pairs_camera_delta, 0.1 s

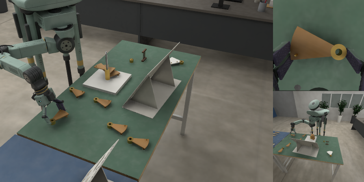R -413 130 1369, 32 84 43, -37 53 -76, 104. Base. Camera 947, 1 -81 -58

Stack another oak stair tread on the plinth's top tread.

position x=+21 y=-46 z=+13 rotation rx=+0.0 ry=-10.8 rz=-3.8 grip=-11 | base forward=+0 left=+0 turn_left=+0.0
